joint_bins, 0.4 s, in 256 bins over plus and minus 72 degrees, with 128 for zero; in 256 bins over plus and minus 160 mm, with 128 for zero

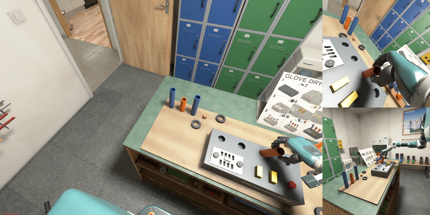R joints -4 55 0 104 75 -45 -27, 508 -312 168, 23 12 -97, 83 49 26, 25, tips 15 26 124, 24 66 125, 6 66 125, -10 42 56, -22 42 51. Torso joints 878. Base. Camera 121 24 733, 57 25 -79, 40 -92 0

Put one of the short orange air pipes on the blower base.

141 128 118 125 120 118 137 27 128 128 128 128 128 128 128 128 128 128 128 128 128 128 128 128 128 128 128
